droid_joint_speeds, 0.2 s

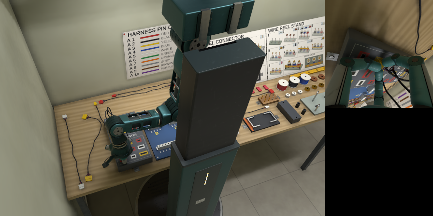R joints -92 -2 103 14 -102 96, 109 278 831, 45 -4 -89, 90 1 45, 8, tips 0 -4 130, 14 8 137, -14 8 136. Torso joints 762. Base. Camera -611 385 1924, 61 -26 -75, -37 -93 2

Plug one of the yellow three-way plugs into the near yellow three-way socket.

[0.30, 0.00, 0.05, 0.42, -0.10, -0.14, 1.00, 0.000, 0.000, 0.000, 0.000, 0.000, 0.000, 0.000, 0.000, 0.000, 0.000, 0.000, 0.000, 0.00]
